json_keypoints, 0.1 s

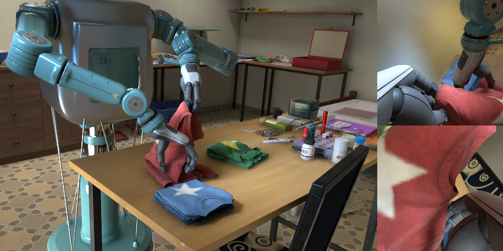R 557 -51 45, 3 4 -100, 58 81 5, 48, tips 15 15 125, 21 78 126, 4 78 126. L 495 45 190, 8 -4 -100, -90 42 -9, 0, tips 13 -46 122, 24 -52 124, 4 -56 125. Base. Camera 1267 -648 440, -71 64 -28, 66 75 4
{"right": {"points": [554.0, -56.5, 165.1, 537.4, -79.2, 43.5, 577.1, -23.7, 46.9], "thumb": [15.1, 15.0, 124.5], "index": [21.4, 78.2, 125.7], "middle": [4.1, 78.4, 125.5]}, "left": {"points": [485.1, 50.1, 309.2, 485.8, 49.6, 188.8, 503.9, 41.2, 190.6], "thumb": [13.0, -45.5, 121.9], "index": [24.4, -52.0, 124.4], "middle": [3.6, -55.9, 124.9]}, "base": [0.0, 0.0, 0.000]}

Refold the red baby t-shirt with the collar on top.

{"right": {"points": [552.4, -55.2, 168.1, 539.1, -74.6, 47.0, 571.4, -27.6, 49.4], "thumb": [16.1, 25.0, 123.5], "index": [21.4, 71.2, 124.7], "middle": [4.1, 75.4, 124.5]}, "left": {"points": [485.0, 50.1, 309.3, 485.8, 49.6, 188.9, 503.9, 41.2, 190.7], "thumb": [18.7, -69.2, 109.9], "index": [19.2, -35.4, 115.8], "middle": [4.5, -45.9, 119.9]}, "base": [0.0, 0.2, 0.000]}
